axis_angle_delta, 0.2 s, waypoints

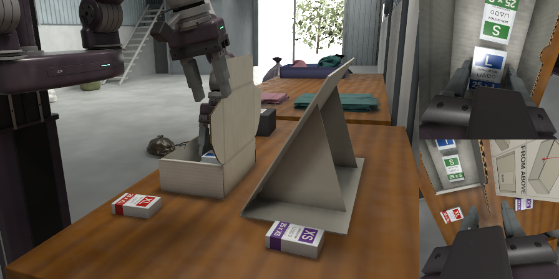R 565 -151 232, 16 20 -97, 99 -1 16, 44. L 486 49 45, 0 -31 -95, -100 0 1, 66. Base. Camera 833 -776 330, -39 88 -27, 92 39 -4

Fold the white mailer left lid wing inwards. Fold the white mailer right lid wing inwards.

right position: 0.0 0.0 0.0
left position: 0.3 0.5 6.1; rotation: 0.32 -0.95 0.02 1.1
base: 0.0 0.0 0.0
